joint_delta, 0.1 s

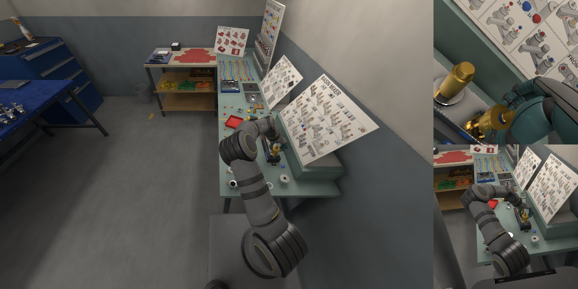R joints -32 58 -58 90 12 48 78, 514 -172 887, 0 0 -100, -7 -100 0, 33, tips 13 16 104, 20 61 105, 6 62 105. Torso joints 549. Base. Head 0 50. Camera 18 158 1517, 64 0 -77, 0 -100 0

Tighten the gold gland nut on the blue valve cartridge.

R492438522581469368382502t500500500i500501500m500500500 B500500500
